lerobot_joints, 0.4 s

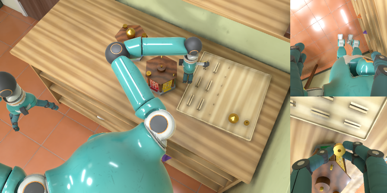R joints 119 18 104 124 81 87 -83, 279 -502 156, 0 0 -100, -84 55 0, 15, tips 0 -17 145, 12 16 146, -12 14 146. L joints 131 72 -58 121 -47 106 -1, 300 146 377, 0 0 -100, 0 -100 0, 126, tips 0 75 145, 12 -74 147, -12 -74 147. Torso joints 436. Base. Camera -225 -51 1257, 41 -19 -89, -47 -88 -3
{"right_j1.pos": 118.8, "right_j2.pos": 17.9, "right_j3.pos": 103.8, "right_j4.pos": 123.8, "right_j5.pos": 81.3, "right_j6.pos": 87.0, "right_j7.pos": -83.2, "right_grip.pos": 12, "right_thumb_x.pos": 0.0, "right_thumb_y.pos": -16.9, "right_thumb_z.pos": 144.8, "right_index_x.pos": 11.5, "right_index_y.pos": 15.9, "right_index_z.pos": 146.3, "right_middle_x.pos": -11.5, "right_middle_y.pos": 14.4, "right_middle_z.pos": 146.2, "left_j1.pos": 130.8, "left_j2.pos": 71.5, "left_j3.pos": -57.9, "left_j4.pos": 120.5, "left_j5.pos": -46.7, "left_j6.pos": 106.2, "left_j7.pos": -1.0, "left_grip.pos": 100, "left_thumb_x.pos": 0.0, "left_thumb_y.pos": 75.1, "left_thumb_z.pos": 145.4, "left_index_x.pos": 11.5, "left_index_y.pos": -74.1, "left_index_z.pos": 146.5, "left_middle_x.pos": -11.5, "left_middle_y.pos": -74.1, "left_middle_z.pos": 146.5, "t1.pos": 436.0, "forward.pos": 0.0, "left.pos": 0.0, "turn_left.pos": 0.0}

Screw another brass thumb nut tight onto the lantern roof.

{"right_j1.pos": 123.9, "right_j2.pos": 12.7, "right_j3.pos": 105.0, "right_j4.pos": 114.2, "right_j5.pos": 78.0, "right_j6.pos": 87.5, "right_j7.pos": -103.8, "right_grip.pos": 0, "right_thumb_x.pos": 0.0, "right_thumb_y.pos": -3.6, "right_thumb_z.pos": 139.4, "right_index_x.pos": 11.5, "right_index_y.pos": 5.0, "right_index_z.pos": 142.6, "right_middle_x.pos": -11.5, "right_middle_y.pos": 4.2, "right_middle_z.pos": 142.0, "left_j1.pos": 130.8, "left_j2.pos": 71.5, "left_j3.pos": -57.9, "left_j4.pos": 120.5, "left_j5.pos": -46.7, "left_j6.pos": 106.2, "left_j7.pos": -1.0, "left_grip.pos": 100, "left_thumb_x.pos": 0.0, "left_thumb_y.pos": 75.2, "left_thumb_z.pos": 145.4, "left_index_x.pos": 11.5, "left_index_y.pos": -74.1, "left_index_z.pos": 146.5, "left_middle_x.pos": -11.5, "left_middle_y.pos": -74.1, "left_middle_z.pos": 146.5, "t1.pos": 436.2, "forward.pos": -0.1, "left.pos": 0.0, "turn_left.pos": 0.0}
